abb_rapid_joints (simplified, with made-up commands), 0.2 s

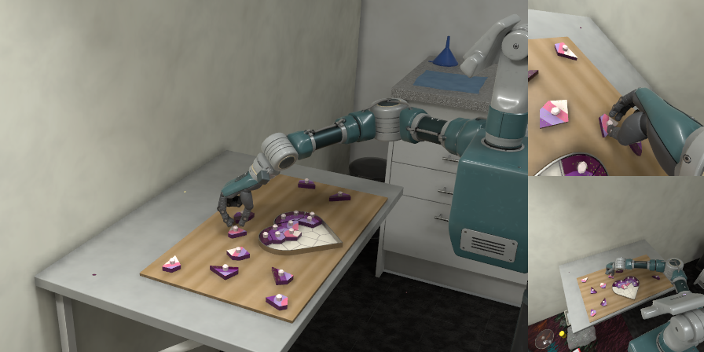R joints 84 29 -94 85 57 -57 51, 634 -22 50, 0 0 -100, 96 26 0, 14, tips 15 32 124, 23 62 126, 6 62 126, -10 40 66, -21 39 59. Torso joints 629. Base. Camera -103 1299 849, 41 -82 -41, -89 -45 2
MoveAbsJ [83.9,29.3,-94.1,85.4,57.5,-57.1,51.3], v10, fine, tool0;
g_MoveTo 14.2;
Set_thumb [15.1,32.4,124.1];
Set_index [23.4,61.5,125.6];
Set_middle [6.1,61.6,125.6];
Set_ring [-9.5,40.2,66.2];
Set_little [-21.1,38.9,59.4];
Set_torso [629.2];
Set_base [0.0,0.0,0.0];

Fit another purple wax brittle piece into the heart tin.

MoveAbsJ [83.5,29.4,-94.2,85.3,57.1,-56.8,51.4], v20, fine, tool0;
Set_thumb [15.2,32.1,124.2];
Set_middle [6.1,61.6,126.0];
Set_ring [-9.6,40.2,66.2];
Set_little [-20.9,39.0,59.4];
Set_base [0.0,0.2,0.0];
